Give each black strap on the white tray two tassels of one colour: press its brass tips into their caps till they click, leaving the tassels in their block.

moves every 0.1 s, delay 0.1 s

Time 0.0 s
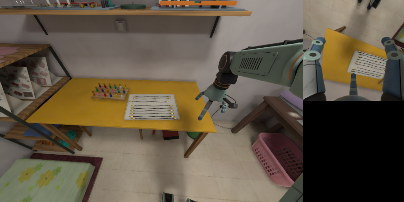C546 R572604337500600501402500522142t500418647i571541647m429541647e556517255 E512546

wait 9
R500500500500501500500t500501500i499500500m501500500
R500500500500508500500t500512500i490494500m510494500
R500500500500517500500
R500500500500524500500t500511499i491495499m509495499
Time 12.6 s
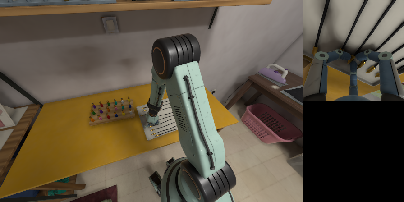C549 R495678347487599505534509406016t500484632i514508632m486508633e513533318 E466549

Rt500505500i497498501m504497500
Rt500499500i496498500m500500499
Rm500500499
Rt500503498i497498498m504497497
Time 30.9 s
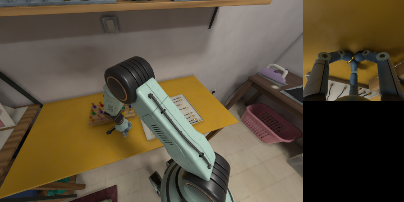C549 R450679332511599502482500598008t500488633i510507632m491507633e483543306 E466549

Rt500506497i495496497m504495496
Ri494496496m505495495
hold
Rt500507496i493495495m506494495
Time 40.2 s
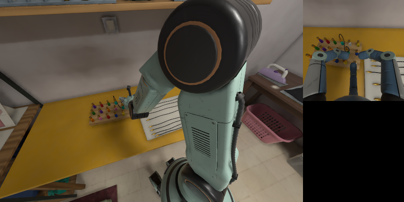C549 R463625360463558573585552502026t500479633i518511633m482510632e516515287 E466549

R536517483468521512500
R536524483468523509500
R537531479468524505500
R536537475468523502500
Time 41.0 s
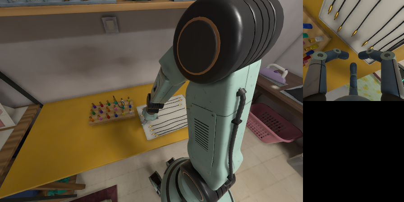C549 R492654340483597516545522413026t500479633i518511633m482510632e522515291 E466549

R507545497483510496500
R504534499492505497500
R501521499497502499500
R500508499
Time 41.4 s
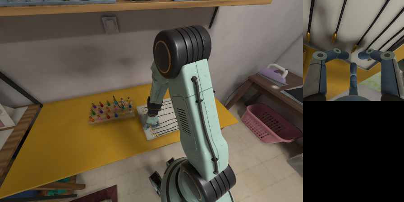C549 R495672338489599496533500406026t500479633i518511633m482510632e514527310 E466549

hold
hold
R500500501
R502500502498500499500
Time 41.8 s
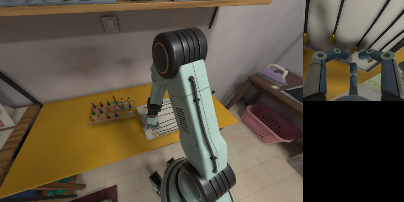C549 R495672338489599496533500406026t500479633i518511633m482510632e513529312 E466549

R506501503496500498500
R507501504496500498500
R507501504497499498500
R504500502498500499500
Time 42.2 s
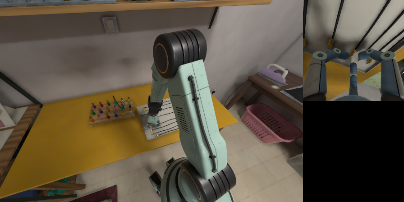C549 R497673339492599491534494406026t500479633i518511633m482510632e514530314 E466549

R501500501499500500500
hold
hold
R501503500500499500500t500504500i496497500m504498501
R501507500t500504498i494497497m505498498
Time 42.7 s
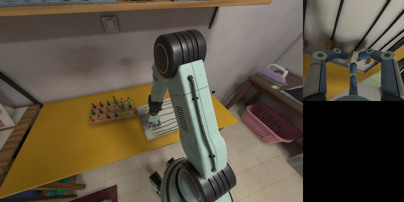C549 R498673340492599490534493406026t500479633i518511633m482510632e514531315 E466549

R501509500500499500500t500503500i497498500m503498500
R500510500t500504498i493496496m506496496
R500508500t500501501i500500501m500500501
R500505499t500503498i495497497m505497497
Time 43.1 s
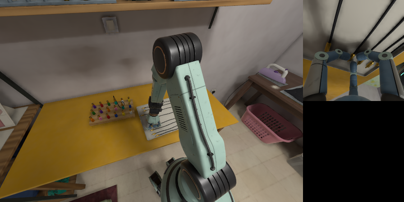C549 R498677340492599490535493407013t500484632i512507631m487507631e513534318 E466549

Rt500499501i503501502m498502502
hold
Ri504502502
Ri502501501
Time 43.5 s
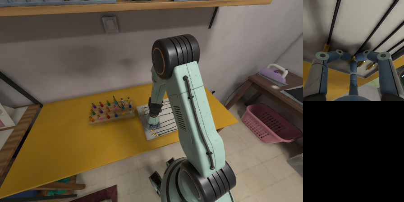C549 R498678340492599490535493407015t500484632i513507632m487508632e513534318 E466549

R500501501
R499502501
R500500500
R500500500t500499501
hold
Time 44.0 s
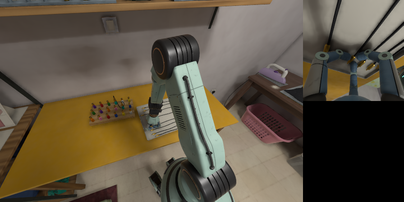C549 R498678340492599490535493407016t500484632i514508632m486508632e513534318 E466549

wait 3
Rt500502500i498499500m502499500
R499501501t500505500i496498500m504497500
hold
R500502500t500502500i496498500m502499500
Rt500498500i496497500m499500500
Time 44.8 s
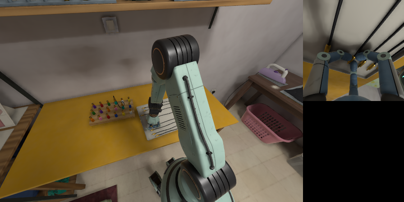C549 R498678340492599490535493407011t500487633i512507633m488507633e513534318 E466549

Rt500502499i496497498m504497497
Rt500504498i495497496m506496496
Ri498498498m505496497
Ri498498498
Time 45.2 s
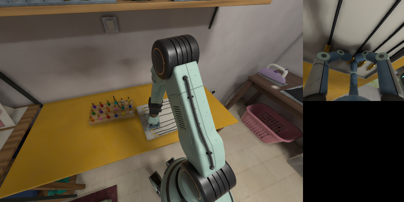C549 R498678340492599490535493407007t500487632i508506631m491507632e513534318 E466549

Ri498497498m503496497
hold
Rt500505498i496497497m505495496
hold
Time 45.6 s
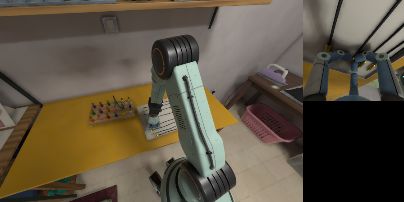C549 R498678340492599490535493407007t500487631i508506631m491507632e513534318 E466549

Rt500506497i495496496m506494495
R499496500t500506497i495495496m506494495
R495487498500500501500t500507497i494495495m507494494
R490478496501498502500t500507496i493494494m507493493
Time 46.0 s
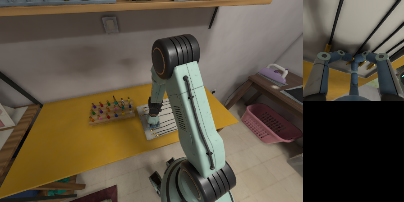C549 R497675340491599490535494407005t500488631i508506631m493507631e513532316 E466549

R486472494504493503500t500508496m508492493
R480469491509487503500t500508495i492493493
R472465487513480505500t500509495i491493493m509492492
R466464485515475506500i490492492m509491491
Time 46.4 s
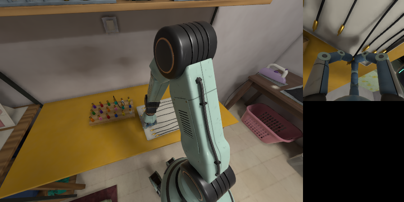C549 R490664337488599498548504413005t500488631i508506631m494507631e514525307 E466549

R464466484517472506500t500510494i490492491m509491490
R465470484517472507500t500511494i489492491m510490490
R468474485515474507500t500511493i488491490m511490489
R471478486514477506500t500512493i488491489
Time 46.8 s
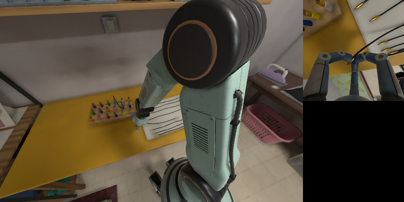C549 R472648330474595518580531448004t500489632i507507631m494508632e519514286 E466549

R476483490511482505500t500512492i487490488m512489487
R482487494508487504500m513488487
R485490497506491504500t500513492i486490488
R488492498504493503500t500509495i490492492m509491491e502498496
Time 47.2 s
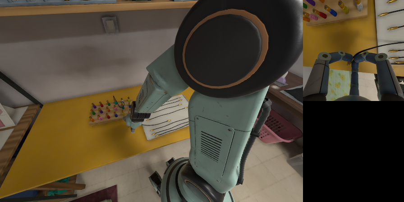C549 R465643327466591524586540469004t500489631i507506631m495508632e521512282 E466549

R495495498502495501500
Rt500510494
R498504501500499500500
hold
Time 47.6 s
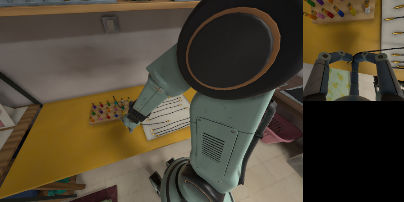C549 R462642326463590524587542476004t500489632i507507631m495508632e522512281 E466549

hold
hold
hold
hold
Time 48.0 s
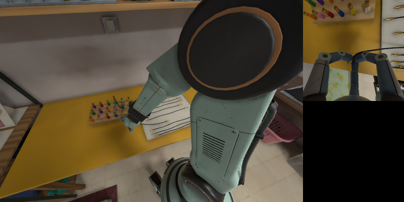C549 R462641326463590525587543476004t500489632i507507631m495508632e522512281 E466549

R498498499502499501500
R497498500
R498499500501499501500
hold
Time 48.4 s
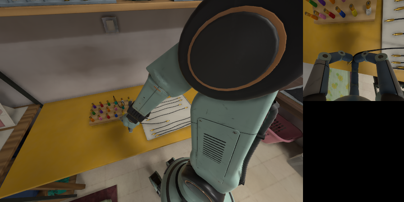C549 R461641327463589525587543477004t500489632i507507631m495508632e522512281 E466549

hold
hold
hold
hold
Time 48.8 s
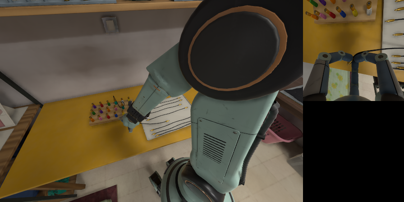C549 R461641327462589525587543478004t500489632i507507631m495508632e522512281 E466549

hold
hold
hold
R489494501508492497500
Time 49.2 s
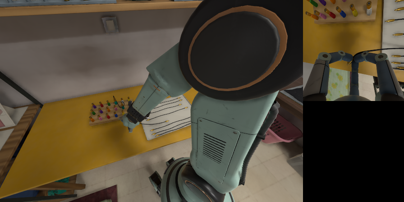C549 R461641327462589525587543478004t500489632i507507631m495508632e522512281 E466549

R478487500516483494500
R472483496518480493500
R469482493518480494500t500511493i489491490m510489489
R468482490518479496500t500512492i487490488m512489487
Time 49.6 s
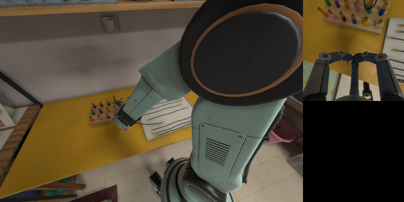C549 R450634325462585537593536513004t500489632i507507631m495508632e520512278 E466549

R468482489519479498500t500513491i486489486m513488486
R471484488518481501500
R474486487516482503500
R477487486514483505500
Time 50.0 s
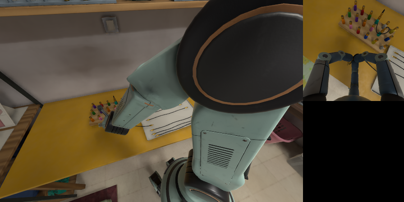C549 R438628321452575546585527544004t500489632i507507631m495508632e519512277 E466549

R478487485513484507500
R480488484511484508500
R481490484508484509500
R480490484506483510500
